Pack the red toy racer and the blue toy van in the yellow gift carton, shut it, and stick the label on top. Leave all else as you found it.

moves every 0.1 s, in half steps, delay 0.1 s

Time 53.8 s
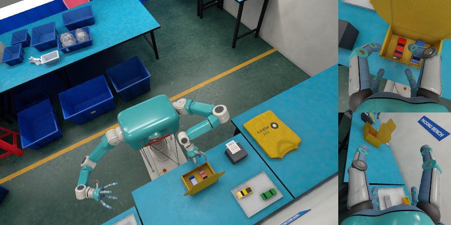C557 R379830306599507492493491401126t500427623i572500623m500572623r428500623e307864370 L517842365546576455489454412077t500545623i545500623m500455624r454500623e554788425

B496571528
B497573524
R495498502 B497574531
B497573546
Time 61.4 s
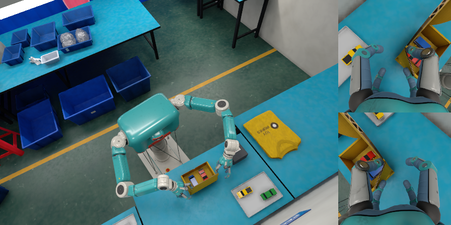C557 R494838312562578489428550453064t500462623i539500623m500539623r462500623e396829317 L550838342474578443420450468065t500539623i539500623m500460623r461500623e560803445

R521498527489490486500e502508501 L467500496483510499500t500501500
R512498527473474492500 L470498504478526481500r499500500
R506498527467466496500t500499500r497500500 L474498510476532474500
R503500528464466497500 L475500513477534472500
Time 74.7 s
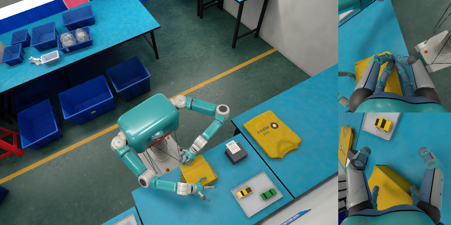C557 R525855320570571511429570500122t500432623i568500623m500567623r432500623e426847338 L488851365442571460432484572007t500511623i510500623m500490623r489500623e562819445

L496522509485516489500
hold
Lm500499500
hold
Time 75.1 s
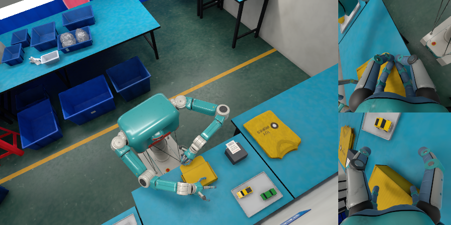C557 R525855320570571511429570500122t500432623i568500623m500567623r432500623e426847338 L488857367443571458440499580009t500511623i510500623m500489624r489500623e562822446

L499500502498502499500
R497498501500502500500 L499504502486512492500
L502508501474520484500m500500499
L503506497469522480500
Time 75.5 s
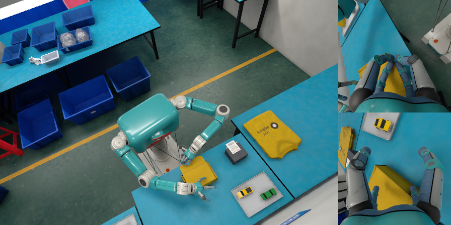C557 R525856320570571511429570501122t500432623i568500623m500567623r432500623e426847338 L488858367443570457446507584009t500511623i510500623m500489623r489500623e563822446

R497496501 L506500492469518480500
L510488483473508482500m500500501
L514476473479498488500
R500496511m500504499 L518472464485490495500
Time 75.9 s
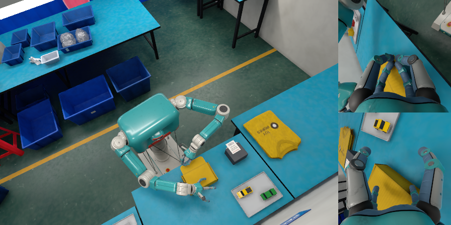C557 R524856318570571510429570499118t500432623i568500623m500564624r432500623e425848337 L489857365448568449457530585008t500511623i510500623m500489623r491500622e563823448

L522476460487484499500
Rm500509498 L522484455491480505500r497500501
Rm500511497 L521494457498478510500r497500501
Rm500509497 L511500470505474518500r499500501
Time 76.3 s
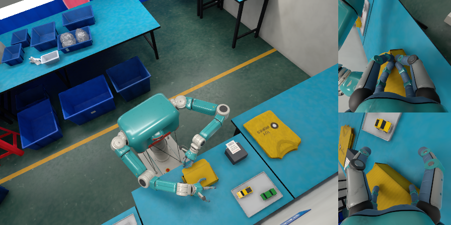C557 R524855319570570511429571498119t500432623i568500623m500565625r432500623e425847337 L492854358453563439446535577006t500511623i510500623m500491622r488500623e563822447

Rm500507497 L506500476507470523500m500496502
Rm500506497 L506498481508468526500r501500500
L505498483511466529500m500494503r502500499
L505498485512466532500m500492503r502500499
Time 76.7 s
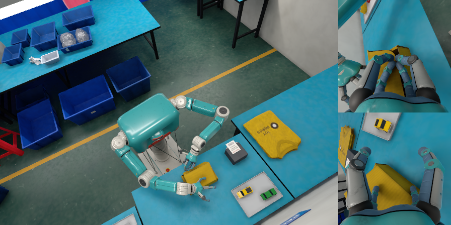C557 R524855319570571511429571499123t500432623i568500623m500568623r432500623e425848338 L494854353456560433426519565003t500511623i511500623m500494621r487500624e562826446

L506498487513470530500m500491504
L506498492509482519500m500490504
Lm500489504
Lm500488504
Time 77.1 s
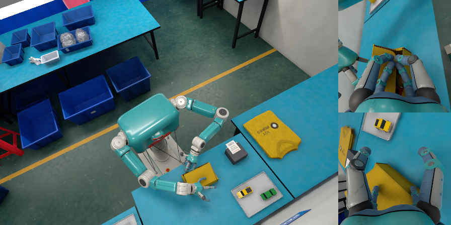C557 R524855319570571511429570500123t500432623i568500623m500569623r432500623e425848338 L494854351458557430415502552004t500511623i511500623m500494622r488500624e561830445

L501500498502498501500m500488504
Rm500503498 Lm500488504
hold
hold
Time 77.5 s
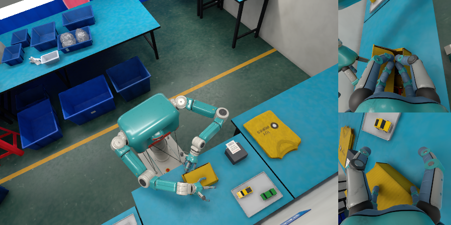C557 R524855319570571511429570500123t500432623i568500623m500568623r432500623e425848338 L494854351458557430415502552007t500511623i511500623m500490623r489500624e561830445

Rm500504499 Lm500489503
R498496505500500500500m500504499 L503500499
R497496512494494499500 L501508503
R496498518486488498500m500503499 L498516504
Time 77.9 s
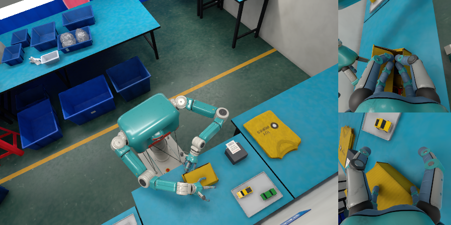C557 R524855320570570511429571498123t500432623i568500623m500569623r432500623e425848338 L494854351458557429415502552009t500511623i511500623m500488623r489500624e561830445

R496496520480486496500 L498520504e500508504
R494498519478490495500 L498518505m500492503
R492498518475494493500m500501500r496500499 L499514508
R492498518474496491500m500499500r494500498 L498510510m500493503
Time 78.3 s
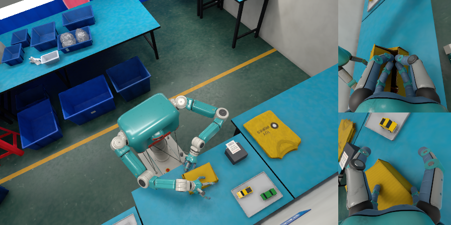C557 R524854323573568506433572482125t500432623i568500623m500571622r437500624e423850337 L493858353458558430414501552010t500511623i511500623m500487624r489500624e561832446

R491500516474498489500m500499501r492500498 L498494514501498503500m500494502
R491502516475498491500m500498501r490500497 L500480520507494505500m500495502
R493504512479498493500m500498501r488500497 L514464517522486514500m500496501
R493502510483498495500m500498501r487500497 L530454511538478523500m500498500
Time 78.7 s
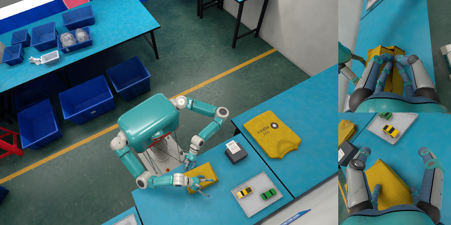C557 R523853325578562495440573468124t500432623i568500623m500570623r438500624e420856338 L493857357459559431413497549013t500511623i511500623m500484625r489500624e562833448

R495502507486500496500r487500496 L539456506543474527500m500500499
R498498504r489500496 L539462500541474527500m500504499
R499498497505498504500m500499500r492500497 L542474484536478522500m500505498
R500496491514498508500 L545486467532480521500m500505498
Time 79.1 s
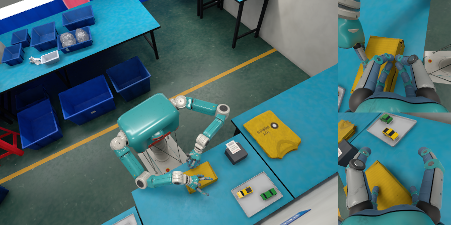C557 R523853325579560491441572464123t500432623i568500623m500568623r430500623e418858338 L502849357458570443409467526012t500511623i511500623m500485625r489500624e563824448

R501494487517500510500r496500498 L546494461532480521500
R501490487517500510500r504500501 L544496465529482517500
R499486487517500510500r507500502 L531508479521490512500m500501500
R496482485516500507500 L517522492511496505500
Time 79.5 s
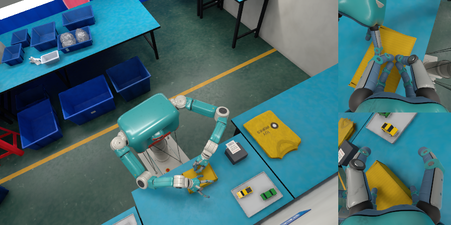C557 R523852323575566500436572473122t500432623i568500623m500567623r427500621e421853337 L512849349454576454413450505009t500511623i511500623m500489623r489500624e561822442

R493480486513500506500r504500502 L505532502501502498500
R489482484510500507500 L497536507495508496500
R490482489 L494534508493508495500
R489484491504500502500r501500500 L497530507493508495500
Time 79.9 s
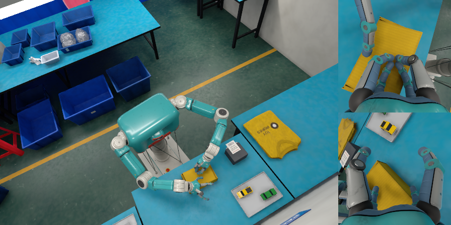C557 R521849319572570506433571480122t500432623i568500623m500567623r431500623e423848336 L513856350453576456413451507008t500511623i511500623m500489623r490500623e560825441

R490484493504500502500 L498530505495508496500
R490486493504500502500 L496528505495508496500
L496516505
hold
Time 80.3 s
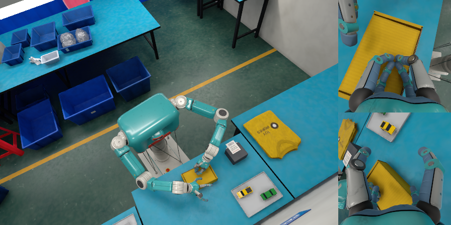C557 R519846318571570508432571482122t500432623i568500623m500567623r432500623e422846334 L512861351453576455412454514005t500511623i511500623m500492622r492500622e560829443

R500498500 Lm500496502
Lm500495503r496500502
R498490499t500505500i494500500m500495500r505500500 L502502505503498499500t500505500i505500500m500489503r490500502
R488468497496494500500t500512500i488500500m500488500r512500500 L519478517500484500500t500514501i514500500m500478503r479500502
R477452498490486498500i488500500r512500500 L540456537496466500500t500519500i519500500m500468501r469500501
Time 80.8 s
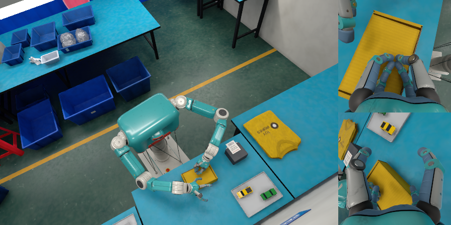C557 R519845317571570509432571482117t500435624i565500623m500565623r435500623e422845334 L513861351454577455412455512009t500513623i512500623m500491622r489500622e561829443

R468462519480472496500t500508500i488500500m500489500r512500500 L561456570491452500500m500475500r478500500
R462486538472460494500t500505500i488500500m500489500r512500500e471514483 L571474597488442501500m500490499r491500500
R464508547470456493500t500504500i488500500m500489500r512500500 L577486608490438502500i505500500m500501500r501500500e516456658
R465522550470454493500t500505500i488500500m500489500r512500500 L579490609490438502500e495448651
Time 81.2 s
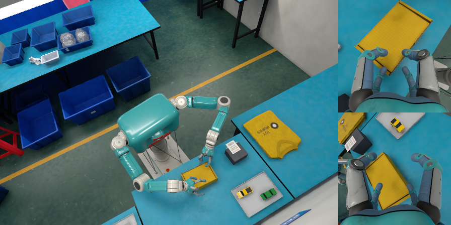C557 R512840322571569514442568455092t500445624i550500623m500551623r450500623e418845331 L528854367475572436413454481052t500530623i529500623m500465623r466500623e567822465

R464524552470454493500t500507500i488500500m500489500r512500500 L582494606490440502500m500504500
R465526550470454493500t500509500i488500500m500488500r512500500 L585500605490442502500
R470522548473458492500t500509500i488500500m500488500r512500500 L588506602490444502500
R473520543476464494500t500509500i488500500m500488500r512500500 L590510599490446502500
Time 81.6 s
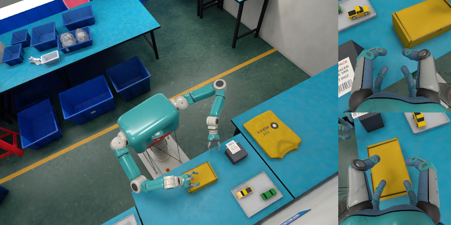C557 R504846333568570522466556425071t500454624i537500623m500539623r463500623e412852330 L547854390505567426430450450048t500530623i531500623m500469623r469500623e563810496

R483510523486478498500t500511500i488500500m500487500r512500500 L592514598493446501500
Rt500512500i488500500m500487500r512500500 L588518587493450501500
Rt500513500i488500500m500487500r513500500 L575524553493464501500
Rt500513500i494500500m500494500r506500500 L555526520496476500500
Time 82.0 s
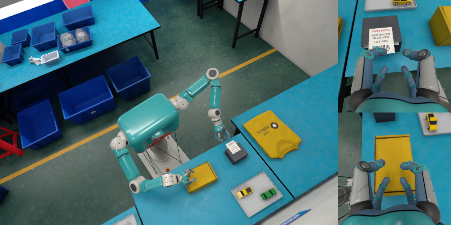C557 R502848337566571525478550416045t500467624i524500623m500525624r476500624e409854330 L567858410532562429453445431048t500530623i531500623m500469623r469500623e551795513

Rt500514500i494500500m500493500r506500500 L529516504
R499498502t500504499i494500498m500493498r506500498 L508504501500496500500
Rt500512494i480500490m500479490r520500490
Rt500505498i495500498m500495498r505500498
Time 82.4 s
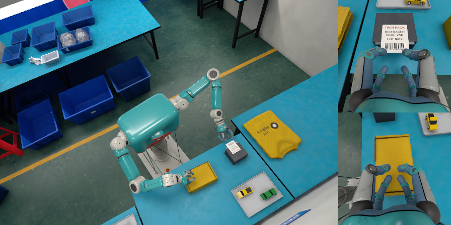C557 R502848337566571525477550416023t500479623i516500623m500516623r484500623e409854330 L572861411537562430458444428048t500530623i531500623m500469623r469500623e551796513

Rt500513495i487500493m500487493r513500493
Rt500498503i509500505m500508504r491500505 Li498500500m500501500r501500500
R499496502t500500501i500500501m500499500r500500501 L503500493t500496500i494500500m500505500r505500500
Rt500495503i509500504m500508503r491500504 L508504477
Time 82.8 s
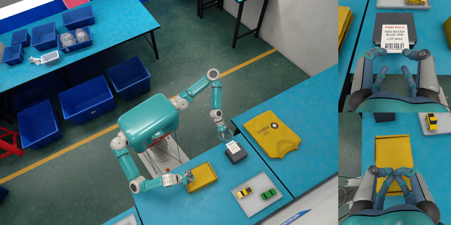C557 R502848337566571525477550416009t500487621i509500620m500510621r491500620e409854330 L572861411537562431458444428047t500530623i530500623m500469623r469500623e551797513

L514504469t500496500i494500500m500505500r505500500
Rm500506502 L516500470500498500500t500496500i494500500m500505500r505500500
L510496478t500496500i494500500m500505500r505500500
L505498489t500496501i494500500m500505500r505500500
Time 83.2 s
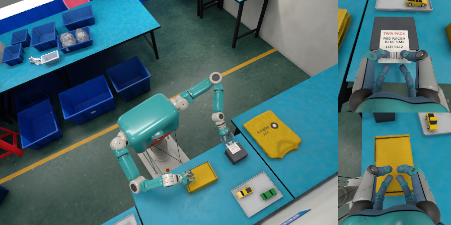C557 R502848337566571525477550416018t500484623i515500623m500515622r485500623e409854330 L575862404538562431459444428036t500525623i523500624m500475623r475500623e556803510

L502498496t500496501i494500500m500505500r506500500
Lt500495500i494500500m500505500r506500500
L500496500t500494500i494500500m500506500r506500500
Lt500494500i499500500m500506500r506500500
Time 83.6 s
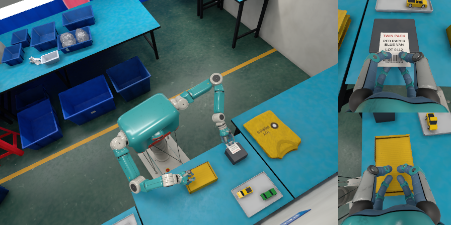C557 R502848337566571525477550416019t500484623i516500623m500516623r484500623e409854330 L576862403538562431459444428026t500520624i518500624m500481623r481500624e557805508

L500498500t500494500i500500499m500506500r506500500
L500498500t500494500m500506500r506500500
Lt500494499m500506499r506500499
Lt500499499m500506499r506500499
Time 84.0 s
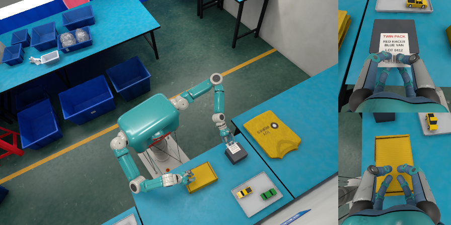C557 R502848337566571525477550416019t500484623i516500623m500516623r484500623e409854330 L576862403538562431459444428013t500513624i517500623m500487624r487500624e557805508

Lt500500499m500506500r506500499
L502496501t500497499i498500499m500502499r503500499
Lt500491496i490500495m500509494r509500494
Lt500490496i489500495m500509494r510500494
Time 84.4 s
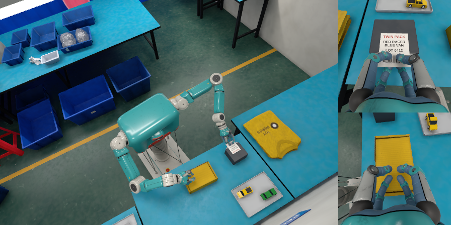C557 R502848337566571525477550416019t500484623i516500623m500516623r484500623e409854330 L576862403538562431459444428008t500513623i517500623m500491623r491500623e557805508

L499498502t500490495i489500495m500510494r510500494
Lt500491495m500510494r510500494
Lt500490495i491500495m500511493r511500493
L498500504i490500495m500512493r513500493
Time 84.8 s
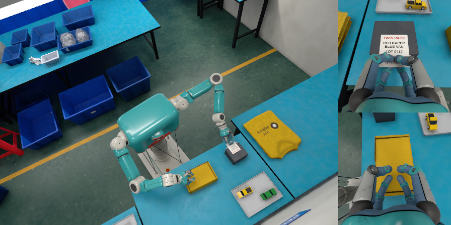C557 R502848337566571525477550416019t500484623i516500623m500516623r484500623e409854330 L576861403538561431459444428003t500510622i511500621m500493621r493500622e557805508

L498498504t500489494i489500494m500513492r514500492
L498496504i488500494m500514491r515500491
L498496505t500489493i488500493m500515490r516500489
L498494505t500489493i487500493m500516489
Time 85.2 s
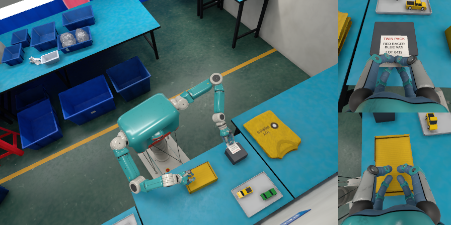C557 R502848337566571525477550416019t500484623i516500623m500516623r484500623e409854330 L576861402538561431459444428001t500508622i510500620m500493621r494500622e557805508

L497490507t500488492i486500491m500517488r518500487
L495478511t500488492m500518487r519500487
L492462514498500499500t500490493i490500493m500516489r516500489
L484450511489506495500t500492495i494500496m500513492r513500492
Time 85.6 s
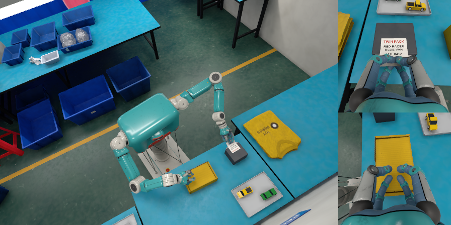C557 R502848337566571525477550416019t500484623i516500623m500516623r484500623e409854330 L576858404538562431459444428000t500507621i508500619m500494621r494500621e556803509

L477440507479512488500t500493496
L465450489480526491500i494501497
L455470463490540498500
L455484448496548500500
